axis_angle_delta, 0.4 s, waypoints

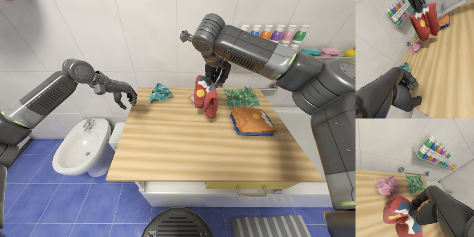R 581 -137 1068, -1 2 -100, 72 -70 -2, 0, tips 18 40 124, 23 55 127, 9 52 126, -13 47 122, -27 48 109. L 544 226 973, 0 0 -100, -65 76 0, 24, tips 15 -28 125, 21 -66 125, 4 -66 125, -12 -67 121, -28 -69 109. Base. Head 0 45. Camera 98 1 1374, 67 0 -74, 0 -100 0

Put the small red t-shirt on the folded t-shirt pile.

right position: -1.1 -8.7 0.2; rotation: 0.11 0.08 -0.99 27.9; thumb: 0.3 3.9 -2.3; index: -0.4 -2.7 -1.3; middle: -0.3 -1.3 -0.7; ring: 0.0 0.0 -0.1; little: 0.0 0.0 0.0
left position: 0.0 0.0 -0.1; gripper: 2.4; thumb: 0.0 0.1 0.0; index: 0.0 0.0 0.1; middle: 0.0 0.0 0.0; ring: 0.0 0.0 0.0; little: 0.0 0.0 0.0
base: 0.0 0.0 0.0
